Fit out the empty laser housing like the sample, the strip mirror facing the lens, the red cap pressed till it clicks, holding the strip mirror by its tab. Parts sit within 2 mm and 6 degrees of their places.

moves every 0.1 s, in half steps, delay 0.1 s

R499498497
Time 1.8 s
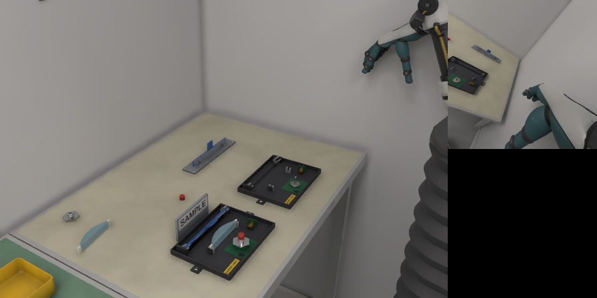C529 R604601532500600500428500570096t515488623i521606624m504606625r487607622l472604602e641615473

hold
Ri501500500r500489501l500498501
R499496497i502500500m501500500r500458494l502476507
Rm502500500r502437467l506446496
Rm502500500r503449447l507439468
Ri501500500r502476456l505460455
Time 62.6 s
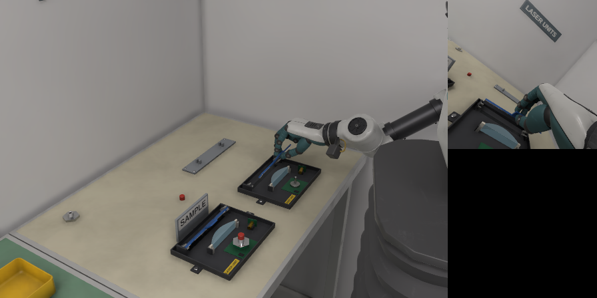C529 R535646509451581532431441543000t515538624i524553626m506553625r490542558l479541552e644582478

R504506493505498518500
R504508495505498518500
R502510494505498518500
R499512496505498516500
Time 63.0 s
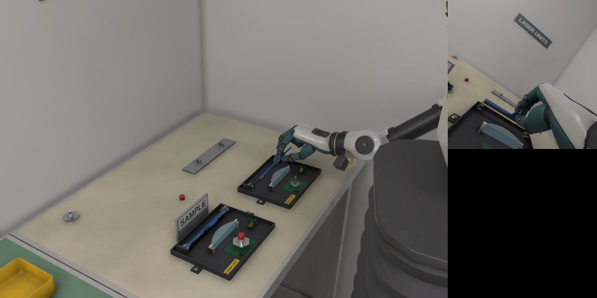C529 R536648508440573534439431540000t515538624i524553626m506553625r490542558l479541552e644585476

R499514497505498512500
R494514500504498508500
R491514501
R491512503499500502500
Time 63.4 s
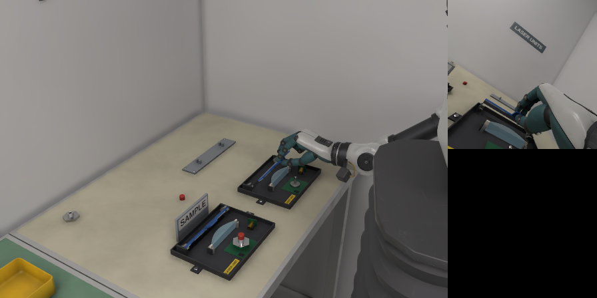C529 R536650508434566536445425537000t515538624i524553626m506553625r490542558l479541552e642589473

R493508502
R493504502
Rt501507498i499495498m500497499r500501500
hold
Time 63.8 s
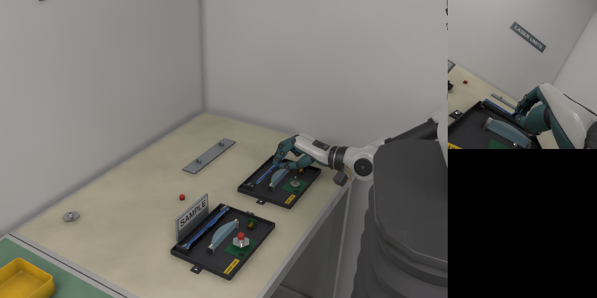C529 R535653509433566535445425537000t515538624i524553626m506553625r490542558l479541552e640591472

hold
R498498499502500501500
hold
hold
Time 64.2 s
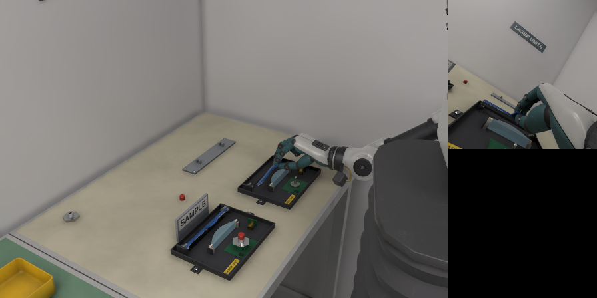C529 R535653509433566536445425537000t515538624i524552625m507554626r490542558l479541552e640591472

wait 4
R494498498
hold
R496498499
hold
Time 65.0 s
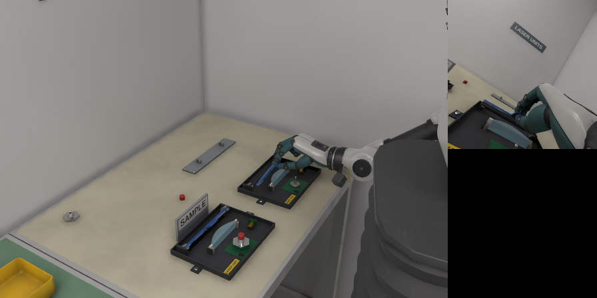C529 R534653509433565536446424537000t515538624i524552625m507554626r490543558l479541552e640592472

hold
R496498499499504502500
R494500498499510504500
R494500498499510504500
R496498499501508503500
